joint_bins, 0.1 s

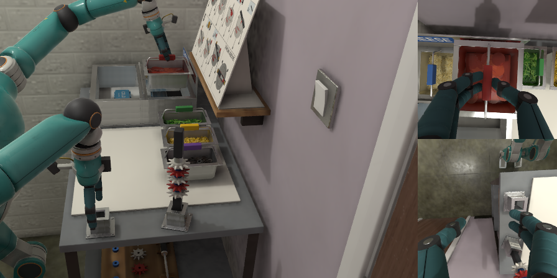R joints 114 108 -62 128 -63 98 140, 364 -328 989, 0 0 -100, 0 100 0, 77, tips 0 -47 146, 12 46 147, -12 46 147. L joints 131 86 -80 77 -82 91 -70, 610 406 1075, 33 0 -94, -1 -100 0, 11, tips 0 14 145, 12 -14 146, -12 -14 147. Torso joints 373. Base. Camera 438 -1108 1631, 19 84 -51, 98 -19 5

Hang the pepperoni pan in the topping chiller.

128 128 128 128 128 128 128 155 128 128 128 128 128 128 128 128 128 128 128 128 128 128 128 128 0 128 128 128 128 128 128 128 128 128 128 128 128 128
